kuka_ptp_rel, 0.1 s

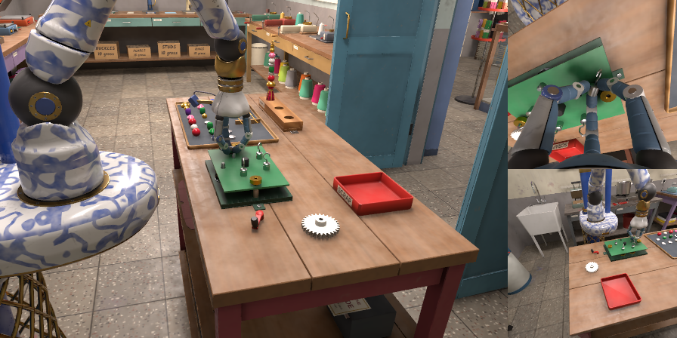R joints -7 26 22 119 -14 38 2, 416 170 908, -1 1 -100, 81 59 0, 12, tips 0 -12 145, 15 9 147, -11 5 145. Torso joints 543. Base. Camera 219 -740 1300, 25 87 -44, 96 -27 2

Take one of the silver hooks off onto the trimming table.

PTP_REL {A1 0.35, A2 -0.89, A3 0.37, A4 -0.23, A5 0.57, A6 1.06, A7 -0.48}
GRIP(0.0)
